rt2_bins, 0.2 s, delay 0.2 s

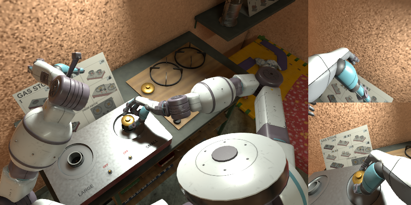R 606 96 123, 0 74 -67, 100 0 0, 34, tips 22 21 153, 21 95 154, 8 55 79. L 738 281 412, 70 -38 -61, -55 -83 -11, 119, tips 21 13 152, 30 -130 154, 6 -130 154. Camera 64 254 1013, 52 -27 -81, -44 -90 2

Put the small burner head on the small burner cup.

0 128 128 128 128 128 128 215 128 128 128 128 128 128 128 128 128 128 128 128 128 128 128 0 128 128 128 128 128 128 128 128 128
